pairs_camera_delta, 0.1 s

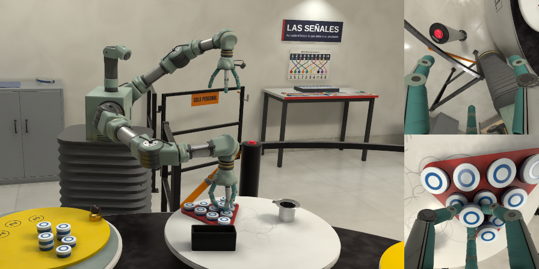R 84 270 1721, -4 97 25, -20 -26 95, 41, tips 0 -29 146, 24 14 146, -24 14 146. L 111 -230 2186, -4 96 26, 2 26 -97, 142, tips 0 82 147, 71 -41 147, -71 -41 147. Base. Camera 837, 4 -97 -26

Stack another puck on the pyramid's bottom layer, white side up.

R: position x=+0 y=+0 z=+0 rotation rx=+0.0 ry=+0.1 rz=+0.0 grip=+5 thumb thumb_x=+0 thumb_y=-3 thumb_z=+0 index index_x=+2 index_y=+1 index_z=+0 middle middle_x=-2 middle_y=+1 middle_z=+0 | L: position x=+0 y=+0 z=+0 rotation rx=-0.1 ry=+0.0 rz=-0.1 | base forward=+0 left=+0 turn_left=+0.0
